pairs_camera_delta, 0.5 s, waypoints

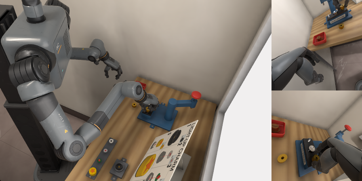R 64 96 1118, -7 69 72, 93 -22 30, 17, tips 16 30 123, 25 64 124, 6 62 124, -13 42 57. L -146 -89 1325, -17 70 69, -98 -7 -17, 40, tips 17 -18 123, 26 -75 124, 6 -75 125, -13 -40 67. Base. Camera 932, 6 -70 -71

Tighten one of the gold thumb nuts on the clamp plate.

R: position x=+0 y=-1 z=+0 rotation rx=-4.4 ry=+44.0 rz=+44.8 grip=-15 thumb thumb_x=+4 thumb_y=+23 thumb_z=-8 index index_x=-1 index_y=-12 index_z=-4 middle middle_x=+0 middle_y=-13 middle_z=-5 ring ring_x=+0 ring_y=+1 ring_z=-1 | L: position x=+0 y=+0 z=+0 rotation rx=+0.0 ry=+0.0 rz=+0.0 grip=+1 thumb thumb_x=+0 thumb_y=+0 thumb_z=+0 index index_x=+0 index_y=+0 index_z=+0 ring ring_x=+0 ring_y=+0 ring_z=-1 | base forward=+0 left=+0 turn_left=+0.0
